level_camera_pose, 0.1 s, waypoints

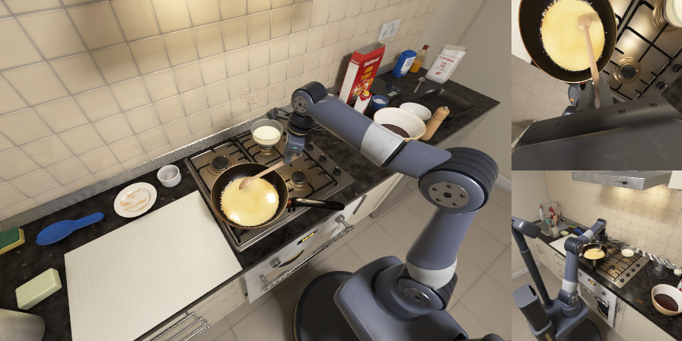R 96 547 494, -14 99 2, 19 1 98, 12. Base. Camera 792, -1 78 63, 100 1 0
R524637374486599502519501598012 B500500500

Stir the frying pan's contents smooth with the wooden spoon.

R532637375486599502519500598000 B500499500
